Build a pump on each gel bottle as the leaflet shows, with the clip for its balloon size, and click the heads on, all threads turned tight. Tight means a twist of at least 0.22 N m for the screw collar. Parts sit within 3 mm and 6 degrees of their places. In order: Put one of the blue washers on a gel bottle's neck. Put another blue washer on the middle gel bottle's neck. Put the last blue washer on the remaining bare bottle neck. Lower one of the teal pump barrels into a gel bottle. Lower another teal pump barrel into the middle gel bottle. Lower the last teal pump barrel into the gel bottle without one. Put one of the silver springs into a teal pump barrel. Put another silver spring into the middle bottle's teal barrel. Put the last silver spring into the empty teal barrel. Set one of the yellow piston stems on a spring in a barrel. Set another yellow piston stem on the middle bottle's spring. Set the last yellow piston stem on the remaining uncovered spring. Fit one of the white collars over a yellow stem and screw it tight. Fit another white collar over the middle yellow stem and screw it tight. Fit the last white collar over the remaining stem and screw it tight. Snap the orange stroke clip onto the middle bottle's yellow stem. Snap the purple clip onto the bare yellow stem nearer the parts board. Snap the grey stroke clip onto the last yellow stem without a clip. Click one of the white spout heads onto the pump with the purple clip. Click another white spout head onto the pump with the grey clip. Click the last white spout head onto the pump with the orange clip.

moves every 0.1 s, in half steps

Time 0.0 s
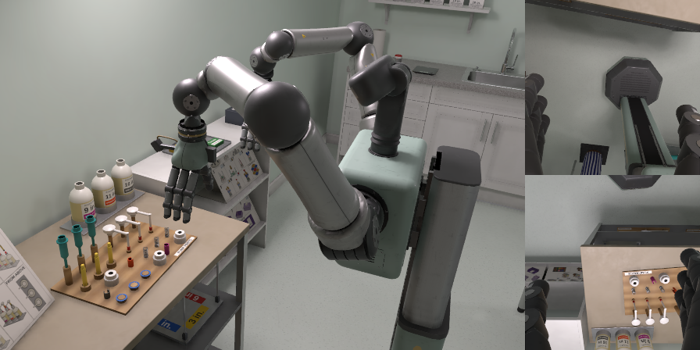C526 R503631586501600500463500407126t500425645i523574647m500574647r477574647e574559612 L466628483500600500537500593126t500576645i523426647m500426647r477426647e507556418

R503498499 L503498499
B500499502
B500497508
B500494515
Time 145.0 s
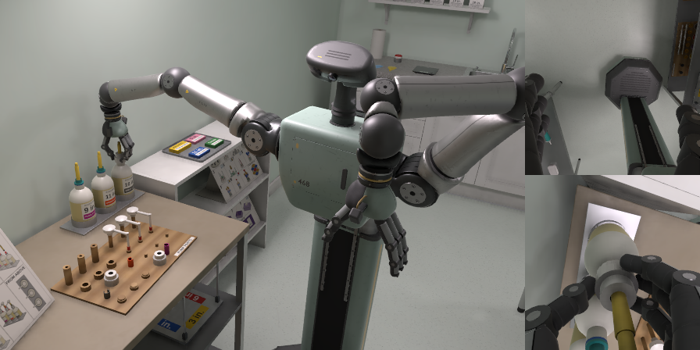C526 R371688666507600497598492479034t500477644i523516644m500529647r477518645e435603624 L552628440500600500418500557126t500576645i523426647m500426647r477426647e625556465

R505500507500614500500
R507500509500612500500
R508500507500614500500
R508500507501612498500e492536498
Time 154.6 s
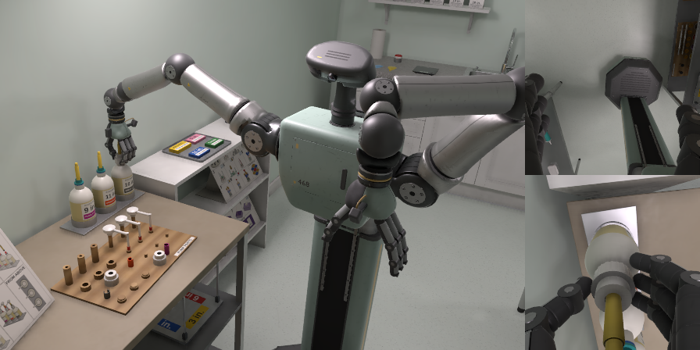C526 R372689666500600501589500454038t500472645i523524646m500528647r477523647e439590621 L552628440500600500418500557126t500576645i523426647m500426647r477426647e625556465

Rt500504499i500501500m500496499r500500499
Rt500510496i500500499m500490497r500499498
R504498500500530500500t500517493i500497498m500484496r500495497
R504498500500576500500t500518493i500494498
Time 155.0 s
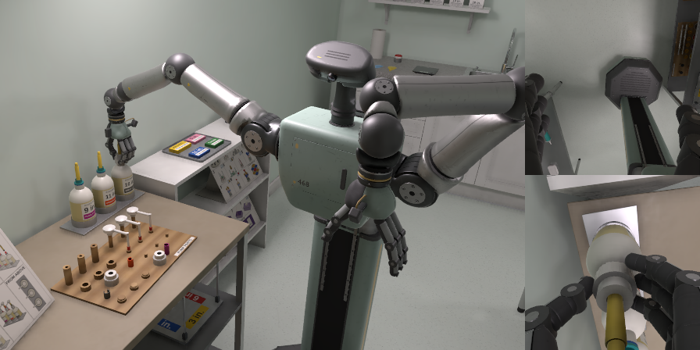C526 R372689666500600501585500447036t500475645i523520645m500529647r477520645e440590622 L552628440500600500418500557126t500576645i523426647m500426647r477426647e625556465

R506498501498604499500t500520492i500493498m500482495r500492498e504504509
R506496501498614499500i500495499
R504496500500614500500m500481495
R504496500500612500500t500519493
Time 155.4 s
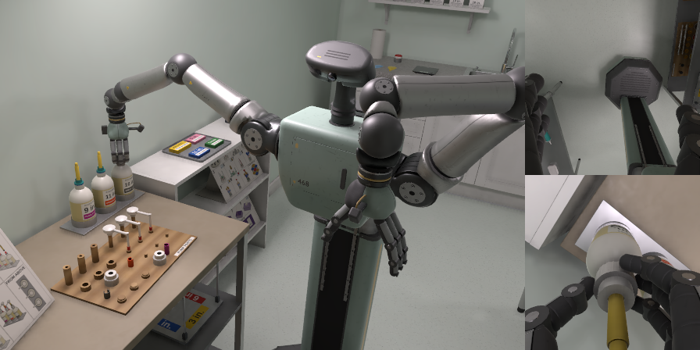C526 R372689667500600500519500402035t500476644i523516644m500529647r477519645e441591625 L552628440500600500418500557126t500576645i523426647m500426647r477426647e625556465

R504496500500612500500
R504496500500614500500
R503496502500610500500
R502496501500612500500
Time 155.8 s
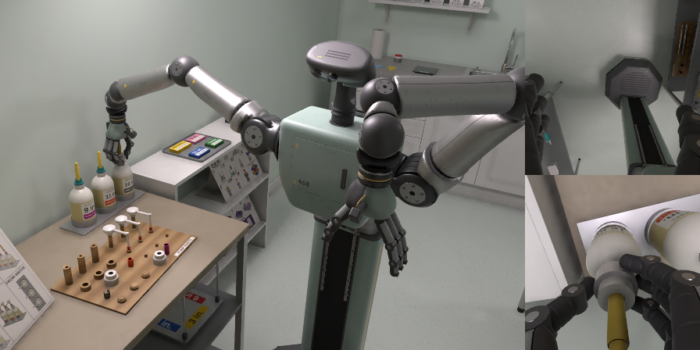C526 R373689666500600500438500422035t500476644i523516645m500529647r477518645e442594628 L552628440500600500418500557126t500576645i523426647m500426647r477426647e625556465

R502496501501612498500
R502496501501612498500
R501496503500612500500e494522503
R502496504500612500500
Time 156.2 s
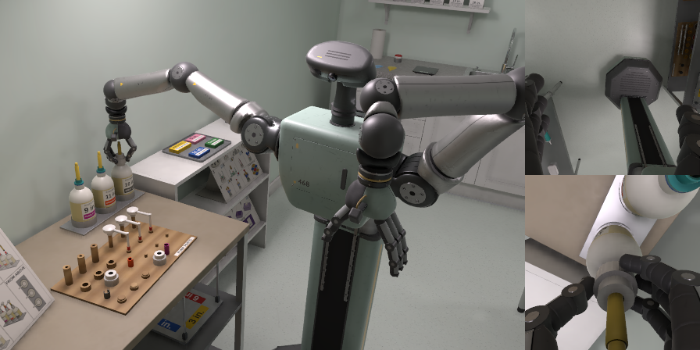C526 R373690666500600499400500496035t500476644i523516645m500529647r477518645e442599631 L552628440500600500418500557126t500576645i523426647m500426647r477426647e625556465

R502496504500610500500
R502496504500612500500t500518494r500494499
R504496505501582498500t500509497i500499499m500491498r500497499
R504496505501536498500t500501500i500501500m500501500r500501500
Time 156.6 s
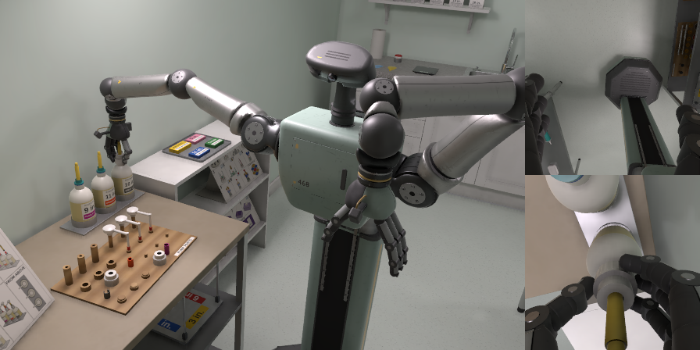C526 R372690665500600499425501566036t500475644i523516644m500529647r477518645e440605631 L552628440500600500418500557126t500576645i523426647m500426647r477426647e625556465

Rt500500499
R506496506500496500500t500500499i500501500m500501500r500501500
R504496505502466501500t500500499i500502500m500501500r500501500
R504496505502422501500t500499500i500502500m500502500r500502500
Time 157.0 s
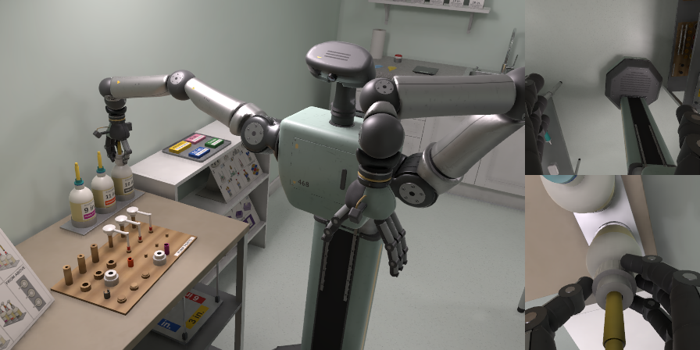C526 R372690666500600499424501565039t500473644i523517645m500530647r477519645e440605631 L552628440500600500418500557126t500576645i523426647m500426647r477426647e625556465

R504496505502394501500t500496500i500507500m500505500r500506500
R503498502502386501500t500492500i500514501m500506500r500511501
R503498502501388503500i500516501m500504499r500511501
R503498502499388502500t500496500i500510501m500501499r500508501
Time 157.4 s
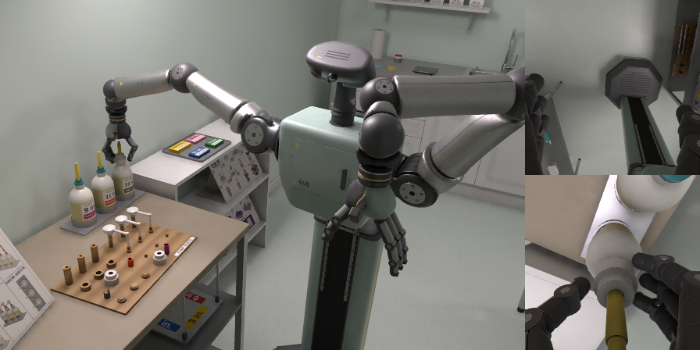C526 R373689666500600500402500482051t500467644i523530646m500535647r477528646e442599631 L552628440500600500418500557126t500576645i523426647m500426647r477426647e625556465

R502498501500390500500t500498501i500503501m500499500
R502498501502390501500m500498500
R503498499501388503500m500498500r500501500
R502496501499392502500i500499500
